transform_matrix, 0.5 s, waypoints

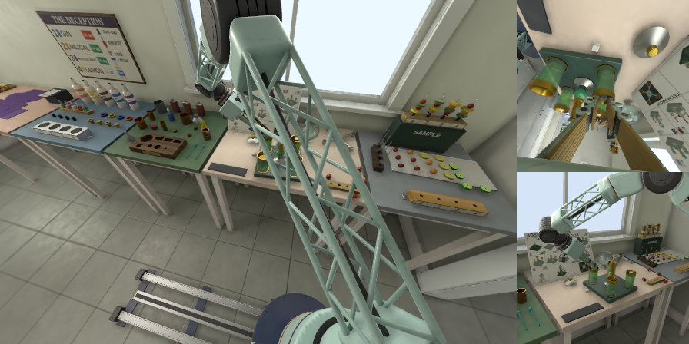R 775 373 138, 7 -75 -65, 100 10 0, 20. Base. Camera 56 229 660, 64 16 -75, 25 -97 0
matrix: -0.063 0.995 0.073 0.775 0.650 0.096 -0.754 0.373 -0.757 0.000 -0.653 0.138; gripper: 0.020
base: 0.000 0.000 0.000

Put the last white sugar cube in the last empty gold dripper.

matrix: -0.021 1.000 0.023 0.766 0.653 0.031 -0.757 0.386 -0.757 -0.001 -0.653 0.162
